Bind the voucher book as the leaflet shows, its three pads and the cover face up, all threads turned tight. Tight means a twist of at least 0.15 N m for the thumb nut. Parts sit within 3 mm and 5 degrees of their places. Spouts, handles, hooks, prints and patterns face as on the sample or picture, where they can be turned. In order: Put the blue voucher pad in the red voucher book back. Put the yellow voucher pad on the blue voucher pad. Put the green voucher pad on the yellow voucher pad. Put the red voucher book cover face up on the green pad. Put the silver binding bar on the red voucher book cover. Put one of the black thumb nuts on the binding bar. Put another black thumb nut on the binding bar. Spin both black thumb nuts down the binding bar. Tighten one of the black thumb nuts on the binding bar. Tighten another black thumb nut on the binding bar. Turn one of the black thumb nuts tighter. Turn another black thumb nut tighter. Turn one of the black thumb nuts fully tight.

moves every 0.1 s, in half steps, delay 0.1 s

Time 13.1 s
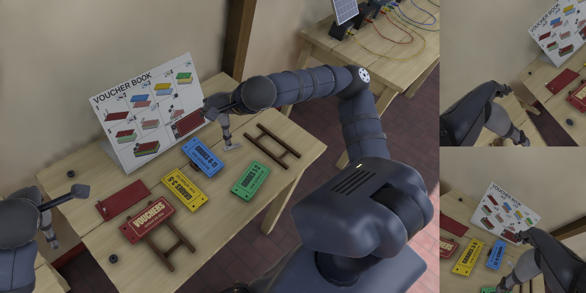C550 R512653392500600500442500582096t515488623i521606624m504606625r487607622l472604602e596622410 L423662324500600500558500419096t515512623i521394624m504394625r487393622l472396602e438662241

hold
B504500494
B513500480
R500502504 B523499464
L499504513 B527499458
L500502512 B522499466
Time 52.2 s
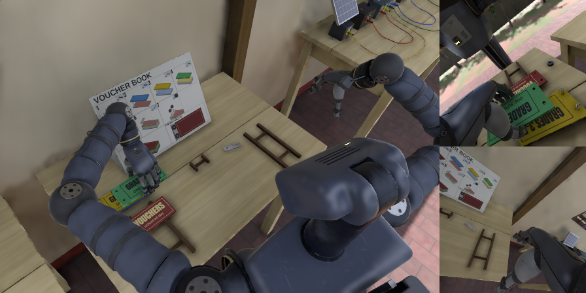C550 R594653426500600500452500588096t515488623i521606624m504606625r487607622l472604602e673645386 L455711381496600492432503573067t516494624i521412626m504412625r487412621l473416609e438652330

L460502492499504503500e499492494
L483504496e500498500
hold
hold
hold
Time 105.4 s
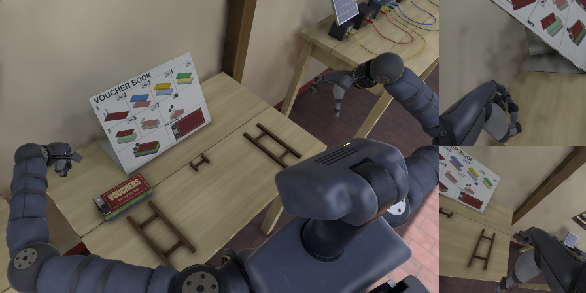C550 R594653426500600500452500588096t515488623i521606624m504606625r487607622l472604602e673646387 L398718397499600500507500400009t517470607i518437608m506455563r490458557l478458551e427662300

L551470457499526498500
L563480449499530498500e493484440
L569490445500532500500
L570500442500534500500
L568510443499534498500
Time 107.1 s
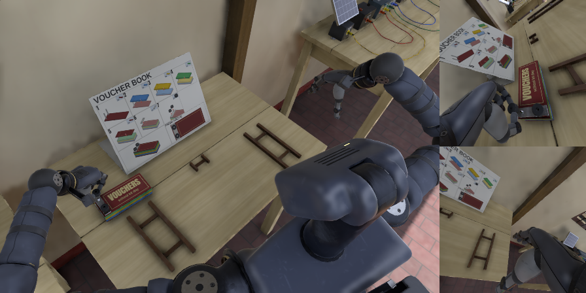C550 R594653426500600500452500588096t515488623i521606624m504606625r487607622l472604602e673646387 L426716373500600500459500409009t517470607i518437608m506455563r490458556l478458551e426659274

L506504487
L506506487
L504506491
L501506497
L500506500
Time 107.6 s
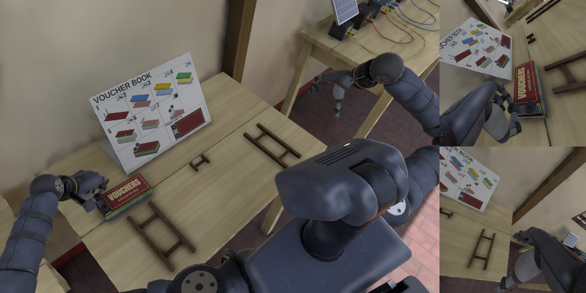C550 R594653426500600500452500588096t515488623i521606624m504606625r487607622l472604602e673646387 L427717370500600500459500409009t517470607i518437608m506455563r490458556l478458551e426659271

L500506500
L500506500
L500506500
L500504500
L500504500
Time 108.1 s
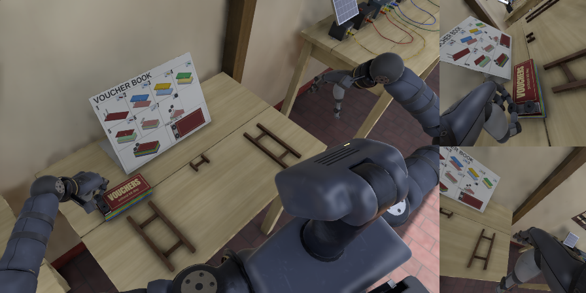C550 R594653426500600500452500588096t515488623i521606624m504606625r487607622l472604602e673646387 L427719370500600500459500409009t517470607i518437608m506455563r490458556l478458551e426660272

hold
L502502499
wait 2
L500500500i501504499r500499500
L500498500t500499500i500502500r500499500
L500496500t500501500i500499500r500501500
L500494500t500503500i500498499r500501500
L500486500t500504500i500497499
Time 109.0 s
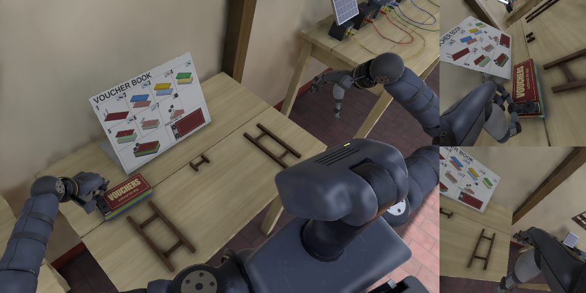C550 R594653426500600500452500588096t515488623i521606624m504606625r487607622l472604602e673646387 L428719370500600500459500409010t517471607i517436609m506455563r490457556l478458551e426660272

L500476500t500505501i500496499
L500470500t499503500i499495500m500501505r500500503l500501503
L500468500m500502507r500501504
L500470500t500500499m500501509r500501507l501502506
L500478500m500500506l500501503
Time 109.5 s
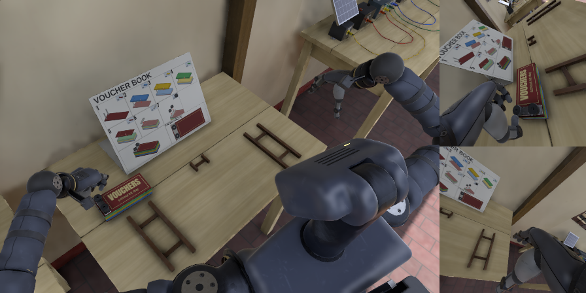C550 R594653426500600500452500588096t515488623i521606624m504606625r487607622l472604602e673646387 L428713370500600500459500409017t517476607i517431608m506457567r490458559l478459553e426658271

L500488500m500499504r500501504
Lr500500502l500500502
Lr500500502
Lm500500501r500500502
Ll500500501
Lt500502504i500496506m500500505
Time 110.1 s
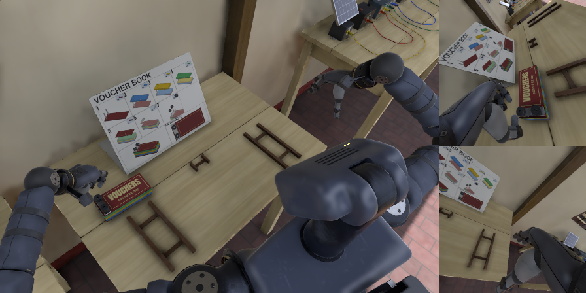C550 R594653426500600500452500588096t515488623i521606624m504606625r487607622l472604602e673646387 L427710370500600500459500409018t517476606i517430608m506456574r490460566l478460558e426658271

Lt501511513i501485514m499495522l501500501
Lt501524517i502473516m498472544
Lt499530512i506474510m499448544
Lt500525504i506481502m499445527l500501501
Lt498514499m502462507
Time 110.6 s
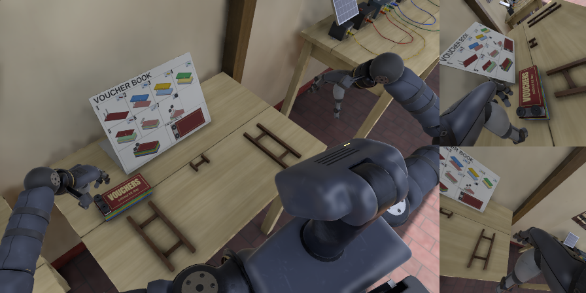C550 R594653426500600500452500588096t515488623i521606624m504606625r487607622l472604602e673646387 L427710370500600500459500409078t517503624i520400625m504421623r490460566l479460559e426658271

Lt498506499i502496499m502483500l500500501
hold
hold
hold
R488502496500498500500t500505501i500496501m500495500r500495500l500497502 L500496500500502500500t500495501i500509501m500505500
R473506491500496500500t500512501i500488501m500488500r500488500l500491505 L498494501500504500500t500488501i500516501m500512500
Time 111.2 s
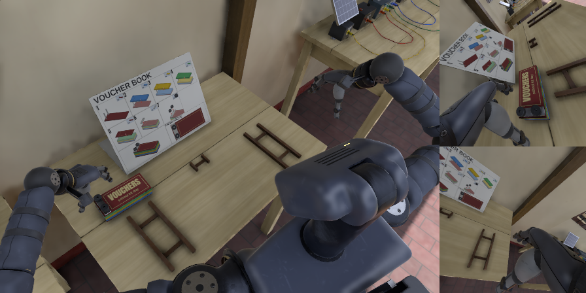C550 R594653426500600500452500588096t515488623i521606624m504606625r487607622l472604602e673646387 L428710370500600500459500409096t515513623i524394624m506394625r490460566l479461560e426658271

R451516486500492500500t500511501i500487501m500488500r500488500e482486521 L497496502500506500500t500487501i500514501m500512500
R432526481498490501500t500513500i500488500m500488500r500488500l501491504 L497502502500506500500t500487500i500512500m500512500
R417530476498488501500t500512500i500489500m500488500r500488500l501490503 L497502502500506500500t500487500i500512500m500512500
R409532472498486501500t500512500i500489500m500488500r500488500l501490502 L497498502502510499500t500487500i500511500m500512500
R404532470498486501500t500513500i500489500m500488500r500488500l500488501 L498496504502512499500t500487500i500512500m500512500
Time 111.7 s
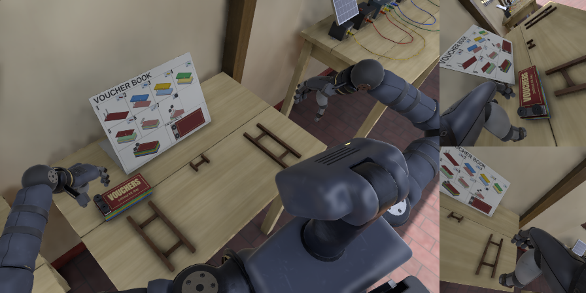C550 R577659421500600499444501583064t515507624i521586626m504587625r488587622l473589609e663642397 L427709370500600501454500411062t515493624i523418625m506413625r490460566l479461560e426658273

R404532470498486501500t500511500i500489500m500488500r500488500l500488500e432482554 L498496504501512497500t500489500i500512500m500512500
R404532470499486503500t500510500i500488500m500488500r500488500l500488500e430486551 L496496505501512497500t500490500i500505500m500512500
R405532472499486503500t500508500i500494500m500495500r500495500l500495500e424486548 L495498503502514499500t500491500i500505500m500505500
R405532472499484503500t500502500i500495500m500495500r500496500l500496500 L494498506502516499500t500498500m500505500
R404532470499484503500t500503500 L496500505502516499500t500497500m500503500
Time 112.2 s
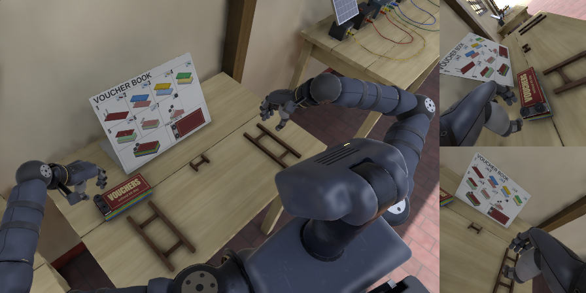C550 R553667414499600498435501576035t515521624i521571626m504572625r488572622l473574609e647638409 L426708371502600502444502417034t515478624i523429626m506429625r490460566l479461560e425658276

R404534470498486501500t500503499i500496499 L496502505502514499500t500497499i500503499m500503499
R405532472498486501500t501512497i500493498m500496499 L495502503502514499500t501487497i499507498m500507498r500500498l500500498
R407534471499486503500t500501500i500501500m500500499 L495502503500514500500t500498500i500502500m500501500r499500500l500500499
R407536471499486503500m500501500 L496502505500512500500t501493498i500504499m500504499r500500498l500500498
R408538473499486503500i500504501 L496502505502512499500t499506502i501496501m500497501r500500501l500500501
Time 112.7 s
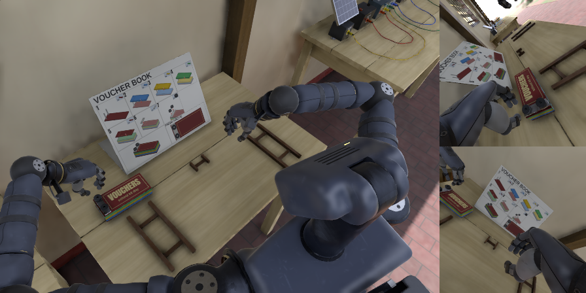C550 R524677405499600496424501565024t515528623i521567625m504568625r488570622l473572609e616640420 L425709373503600502432504427020t515470623i523435625m506434624r490460565l479461559e425660281

R408540473498486504500e414514506 L498504504502510499500e500498512
R409540472498486504500 L497502502502508499500
R409540472499486503500 L498500501500506500500
R409542472499486503500 L498502501500504500500
R410542473499486503500 L499502503500504500500
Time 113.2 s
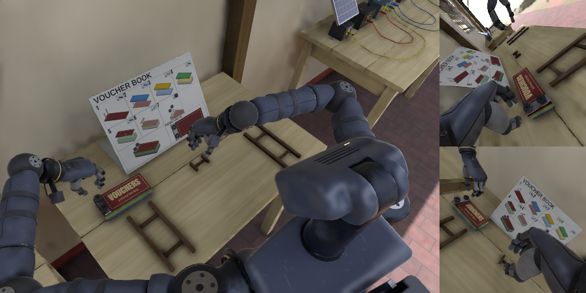C550 R498688397498600494416501554029t515525624i521569625m504570625r488570622l473572609e592645420 L424709374504600503427505432027t515474625i524432625m506432625r490460566l478461560e425660284

R409542474500486504500
R409542474500486504500
R409542472499486503500
R410540473499488503500
R410542473499488503500
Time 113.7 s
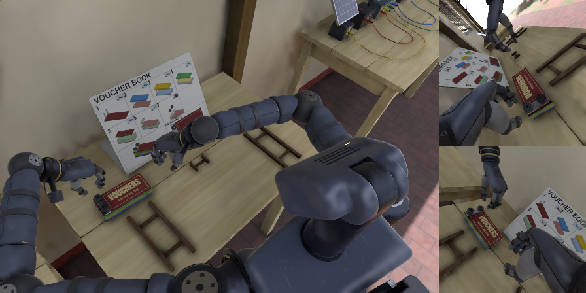C550 R476699390497600493410500543029t515525624i521569625m504570625r488570622l473572609e574651415 L424709374504600503426505433028t515474625i524432625m506432625r490460566l478461560e425660284

R412542477500486504500
R425540478500488504500
R441536485499492503500
R463530490
R481524496501498502500t500496500i500504500m500504500r500504500l500504500
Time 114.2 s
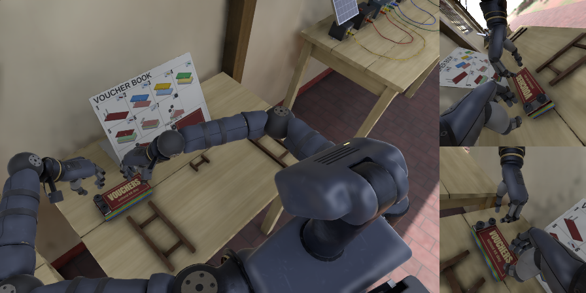C550 R453711384496600492405499533029t515525624i521569625m504570625r488570622l473572609e555659403 L424710374504600503426505433028t515474625i524432625m506432625r490460566l478461560e425660284

R493520500501498502500t500494500i500505500m500505500r500505500l500505500
R499518503t500495500
R501518502
R501520502
R500518500
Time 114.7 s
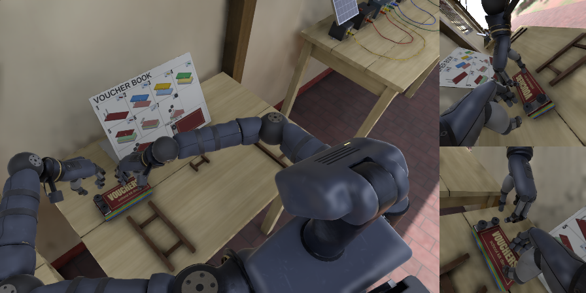C550 R451716383495600493405498532039t515520624i521574625m504574625r488575622l473577609e554661402 L424709374504600503426505433028t515474625i524432625m506432625r490460566l478461560e425660284

R502516499
R502518499
hold
hold
hold
Rt501500501m500500501
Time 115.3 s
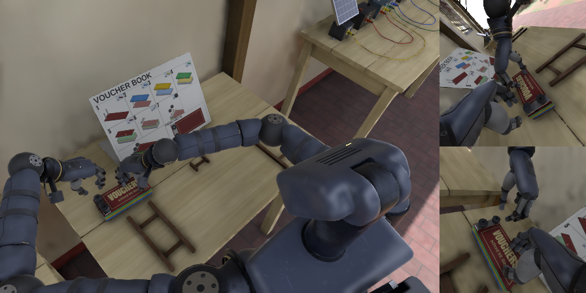C550 R451717383495600493405498532040t515519624i521574625m504574625r488575622l473577609e554662402 L424709374504600503426505433028t515474625i524432625m506432625r490460566l478461560e425660284

L497502502
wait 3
R500522500
R500528500
R500534500t502500500
R500538500
R500540500
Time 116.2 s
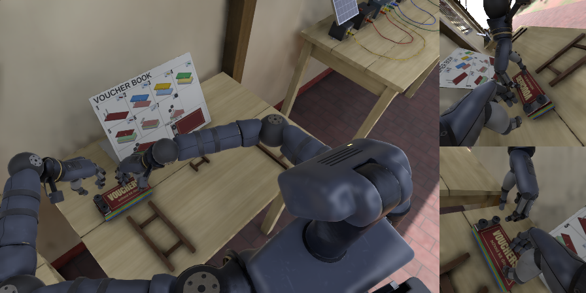C550 R451717383495600493405497532040t514519624i521574625m504574625r488575622l473577609e554662401 L424709374504600503426505433028t515474625i524432625m506432625r490460566l478461560e425660285

hold
hold
R502540499 L493514504
R502544499 L494524506
Rt503501501 L496530505
Rt502500501 L495528503
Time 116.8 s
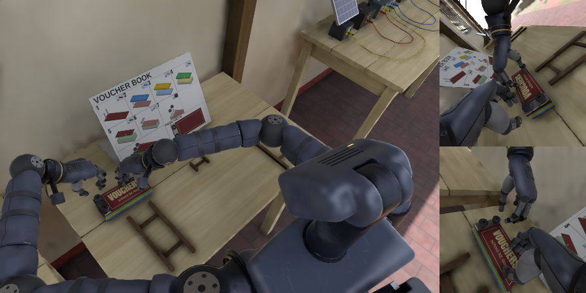C550 R451717383495600493405497532040t514519624i521574625m504574625r488575622l473577609e554662401 L424712374504600503426505433028t515474625i524432625m506432625r490460566l478461560e425661285

Rt501505500i500497499m500499500 L487520499
Rt501510499i500494499m500498500 L486514490
R500544500t502513498i500493499m500497500 L514508463
Rt502513498 L550506436
Rt502512499i500498500m501496500 L566504421
